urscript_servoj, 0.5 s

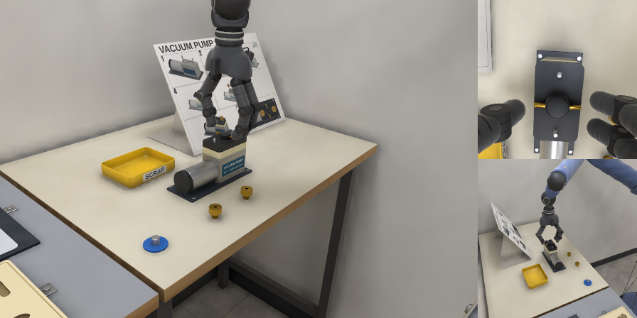R joints 123 26 -119 98 -72 26 -37, 794 -123 129, 1 0 -100, -96 -28 -1, 64, tips 0 -44 176, 15 42 178, -15 42 178. Torso joints 566. Base. Camera 71 351 444, 74 -53 -42, -56 -83 5
servoj([2.1457, 0.4504, -2.0806, 1.7177, -1.2615, 0.4584, -0.6426])
rq_move(147)
set_thumb([0.000, -0.044, 0.176])
set_index([0.015, 0.042, 0.178])
set_middle([-0.015, 0.042, 0.178])
set_torso([0.566])
set_base([0.000, 0.000, 0.0000])

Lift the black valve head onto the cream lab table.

servoj([2.1386, 0.4411, -2.1238, 1.7305, -1.2062, 0.4432, -0.6209])
rq_move(192)
set_thumb([0.000, -0.034, 0.176])
set_index([0.015, 0.034, 0.178])
set_middle([-0.015, 0.034, 0.178])
set_base([0.000, 0.000, 0.0002])
